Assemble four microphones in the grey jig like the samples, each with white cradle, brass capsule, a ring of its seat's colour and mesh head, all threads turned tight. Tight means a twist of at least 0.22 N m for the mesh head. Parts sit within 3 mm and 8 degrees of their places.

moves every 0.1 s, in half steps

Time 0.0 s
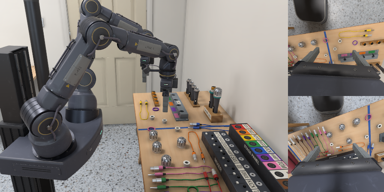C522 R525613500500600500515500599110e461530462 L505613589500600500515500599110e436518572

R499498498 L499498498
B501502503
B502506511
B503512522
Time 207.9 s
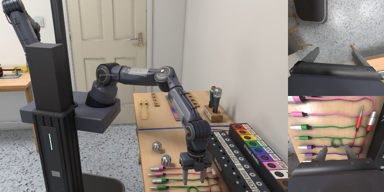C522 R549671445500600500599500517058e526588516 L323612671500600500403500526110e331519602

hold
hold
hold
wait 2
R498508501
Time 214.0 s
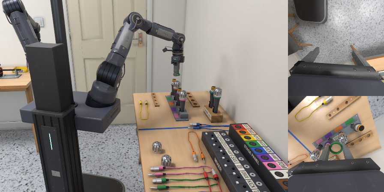C522 R555624647500600500538500593042e487539617 L323613671500600500403500526110e331519602

R504478610502484500500
R503490608500484500500
R504510602502484500500
R504544579502486500500
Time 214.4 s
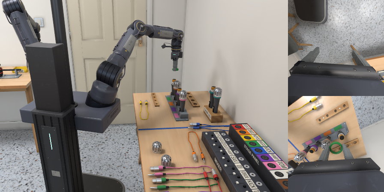C522 R556624670500600500527500596042e491551625 L323613671500600500403500526110e331519602

R504570552502486500500e516568535
R502568527502490499500e506548526
R500548508500494498500
R500522498
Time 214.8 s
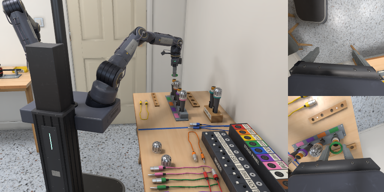C522 R556637675500600500521500598042e494561630 L323613671500600500403500526110e331519602

hold
hold
hold
R499498498
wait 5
R499498496
hold
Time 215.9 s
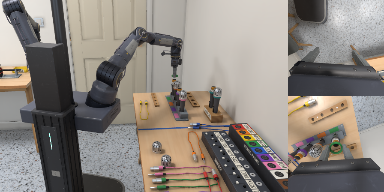C522 R556637675500600500521500598042e494561630 L323613671500600500403500526110e331519602

hold
hold
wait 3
R499512498
R496528499
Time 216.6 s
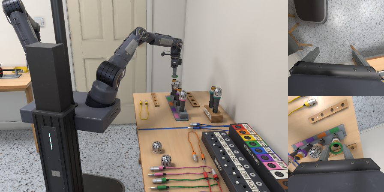C522 R556639675500600500521500598042e494561631 L323613671500600500403500526110e331519602

R496540499
R499544498
R499544496
R500542498
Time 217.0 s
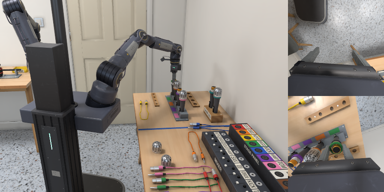C522 R556648675500600500521500598042e494565632 L323613671500600500403500526110e331519602

R500532500
R499522498
R499512498
hold
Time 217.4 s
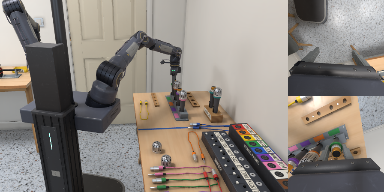C522 R556652675500600500521500598042e495567633 L323612671500600500403500526110e331519602

hold
hold
R500500498502500500516
hold
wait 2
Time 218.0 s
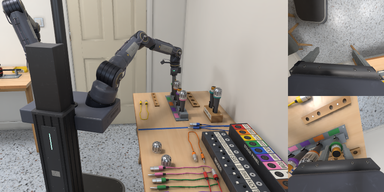C522 R556652675500600500521500598042e495567633 L323613671500600500403500526110e331519602

hold
hold
R499498498
hold
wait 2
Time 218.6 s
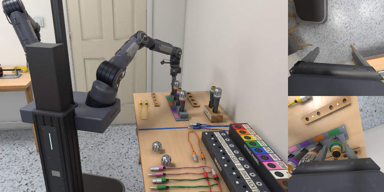C522 R556653675500600500521500598058e495567633 L323613671500600500403500526110e331519602

R500482498500498500503
R500460498
R499428496500498500500
R497404487500496500500
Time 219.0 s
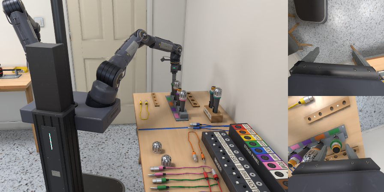C522 R556645674500600500520500598061e494563631 L323613671500600500403500526110e331519602

R491404461500494500500
R483422434500494500500e466424469
R477458408500496500500
R474492395500496500500
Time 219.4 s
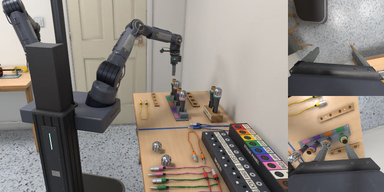C522 R553629662500600501516499599061e488547624 L323613671500600500403500526110e331519602

R474514387498494500500
R474520387498494500500
R472520386500494502500
R472520386500496502500e493458453
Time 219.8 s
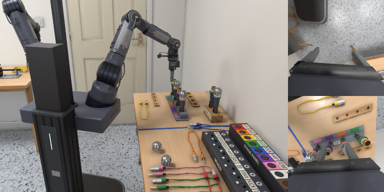C522 R547633639500600501512499599061e485535613 L323613671500600500403500526110e331519602

R473520389498496500500
R471522388498494500500
R472522386500494500500
R475520389500496500500
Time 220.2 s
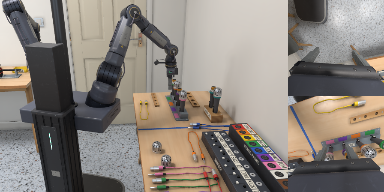C522 R542638616500600501508499600061e485527602 L323613671500600500403500526110e331518602

R474520387500496500500
R472522386500494500500
R473522389498494500500
R473522389498496501500
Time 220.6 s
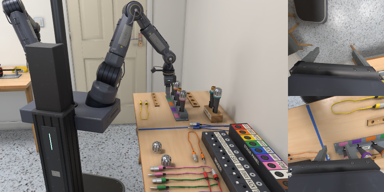C522 R536642593500600501504499600061e488522589 L323613671500600500403500526110e331518602

R474520387500496502500e517492447
R474520387500494500500
R472522386
R473522389498496500500
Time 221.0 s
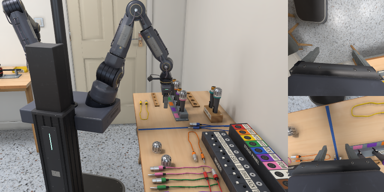C522 R531647570500600501501499600061e492521576 L323613671500600500403500526110e331519602

R475520389498494500500
R474520387500494500500
R474522387500494500500
R473522389
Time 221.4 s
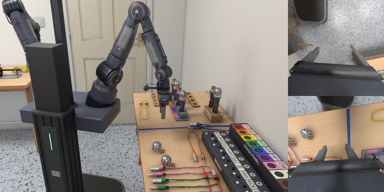C522 R526652547500600501497499600061e498523567 L323612671500600500403500526110e331519602

R473522389498496500500
R473522389500494500500
R473526389500494502500
R474528395498494500500
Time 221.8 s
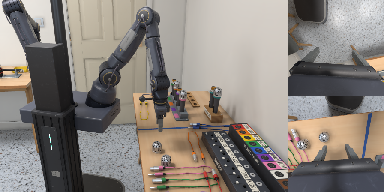C522 R520657524500600501493499600061e508530560 L323612671500600500403500526110e331519602

R481528427498496500500
R488526458
R496516483
R498506493
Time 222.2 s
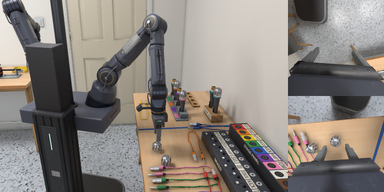C522 R518662513500600500491500600061e514536553 L323612671500600500403500526110e331519602

hold
R498498500500500500500
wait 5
R500500500
hold
hold
R500516500e515514499
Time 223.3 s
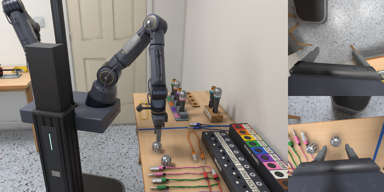C522 R518662513500600500491500600061e514536553 L323612671500600500403500526110e331519602

R498534500
R498560500
R500572498
R500566498
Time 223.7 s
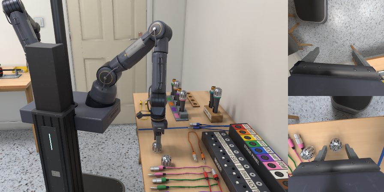C522 R518673513500600500491500600061e521545548 L323612671500600500403500526110e331519602

R500544500
R498520500
hold
hold
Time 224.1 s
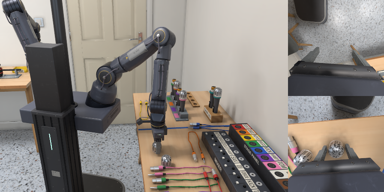C522 R518679513500600500491500600061e524549545 L323612671500600500403500526110e331519602

R500498500500500500472
hold
hold
hold
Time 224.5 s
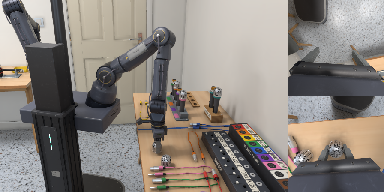C522 R518679513500600500491500600045e524549545 L323612671500600500403500526110e331519602

hold
hold
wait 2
R501486506500494500500
R506472518500484500500
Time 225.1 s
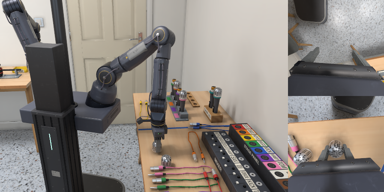C522 R518677514500600500488500599045e524548546 L323612671500600500403500526110e331519602

R516460543500464500500
R524454570500446500500
R530450588500436500500
R531452592500434500500
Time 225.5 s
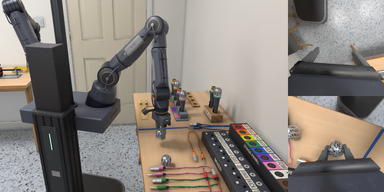C522 R523668529500600500452500588044e517538556 L323612671500600500403500526110e331519602

R533454592500432500500
R535454595500430500500
R533454594502432500500
R533454594502430500500
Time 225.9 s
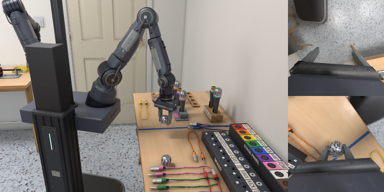C522 R530658549500600500415500553044e506529566 L323612671500600500403500526110e331519602

R533454592500432500500e454472528
R535452593500432500500e460476521
R534452597500430500500
R535454595500430500500
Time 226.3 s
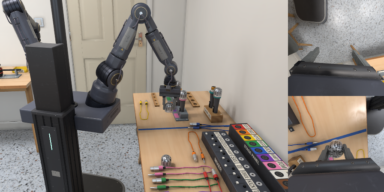C522 R538648569500600500400500506044e498523571 L323612671500600500403500526110e331518602

R535454595502430500500
R535452595502432500500
R533454592502432499500
R533454592500432498500
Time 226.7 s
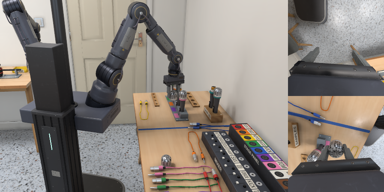C522 R545639589500600500410500457044e495522572 L323613671500600500403500526110e331518602

R533454592500432500500
R533454592500432500500
R533454592502432500500
R533454594502430500500
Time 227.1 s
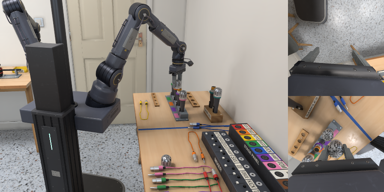C522 R552629609500600500442500419044e497524577 L323613671500600500403500526110e331518602

R533460594502432500500
R533472592500434500500
R530510579500436500500e528536556
R524546563502438499500
